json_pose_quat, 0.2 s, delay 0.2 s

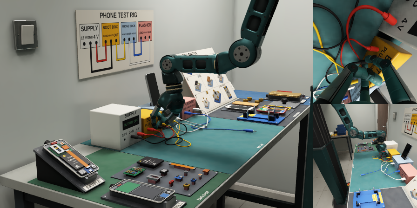R 486 61 40, 51 -2 -86, 86 -4 51, 19, tips 0 29 106, 7 4 153, -14 8 155. Base. Camera -381 1265 454, 57 -79 -22, -81 -59 -1
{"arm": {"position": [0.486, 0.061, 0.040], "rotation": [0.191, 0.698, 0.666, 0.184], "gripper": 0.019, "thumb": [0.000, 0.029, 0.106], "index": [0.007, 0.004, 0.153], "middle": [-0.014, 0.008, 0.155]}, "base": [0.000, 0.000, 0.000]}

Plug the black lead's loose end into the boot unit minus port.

{"arm": {"position": [0.490, 0.062, 0.040], "rotation": [0.194, 0.696, 0.665, 0.189], "gripper": 0.005, "index": [-0.006, -0.003, 0.145], "middle": [0.003, -0.002, 0.146]}}
